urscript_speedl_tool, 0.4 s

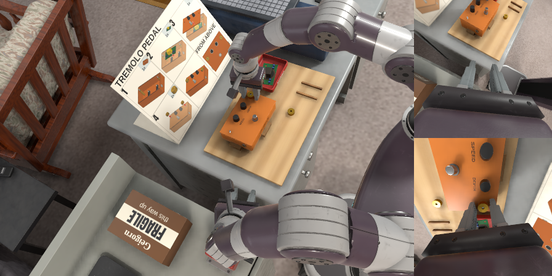R -58 997 633, 0 100 0, -95 0 32, 31. L -85 905 275, 11 73 67, 99 0 -17, 34. Base. Camera 1827, -18 88 44, 98 19 0

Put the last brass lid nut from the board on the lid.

speedl(in_tool([0.001, -0.001, -0.038, 0.00, 0.00, 0.00]), a=5) # right
rq_move(170) # right
speedl(in_tool([0.000, 0.000, 0.000, 0.00, 0.00, 0.00]), a=5) # left
rq_move(163) # left
set_base([0.000, 0.000, 0.000])
